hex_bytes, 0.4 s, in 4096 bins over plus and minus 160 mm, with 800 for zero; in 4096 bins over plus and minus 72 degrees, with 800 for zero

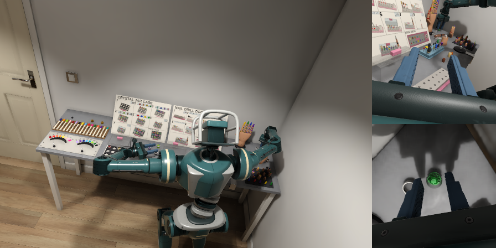R 842 1339 1465, 7 99 10, 84 -1 -54, 33. L -19 1182 1178, 91 0 42, 42 -1 -91, 44. Base. Camera 1369, 10 63 77, 99 -16 0

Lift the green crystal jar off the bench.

7FE80281D8077F3800FFF8008008008008008009AA800800800
